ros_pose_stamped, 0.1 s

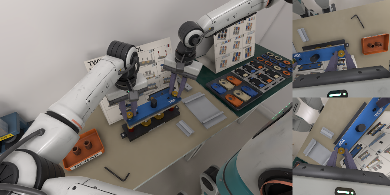R 444 -5 144, 0 0 -100, 89 46 0, 27. L 451 220 143, 0 0 -100, 6 100 0, 27. Base. Camera 157 343 605, 54 -37 -76, -54 -84 2
right_pose: {position: {x: 0.4444, y: -0.0046, z: 0.1435}, orientation: {x: 0.517, y: 0.856, z: 0.002, w: 0.001}}
right_gripper: {position: 0.0269}
left_pose: {position: {x: 0.4506, y: 0.2196, z: 0.1427}, orientation: {x: 0.030, y: 1.000, z: -0.001, w: 0.001}}
left_gripper: {position: 0.0270}
base: {forward: 0.0000, left: 0.0000, turn_left: 0.000}

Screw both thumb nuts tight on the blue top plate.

right_pose: {position: {x: 0.4437, y: -0.0050, z: 0.1436}, orientation: {x: 0.520, y: 0.854, z: 0.001, w: 0.001}}
right_gripper: {position: 0.0459}
left_pose: {position: {x: 0.4504, y: 0.2196, z: 0.1427}, orientation: {x: 0.036, y: 0.999, z: 0.000, w: 0.003}}
left_gripper: {position: 0.0459}
base: {forward: 0.0000, left: 0.0001, turn_left: 0.000}
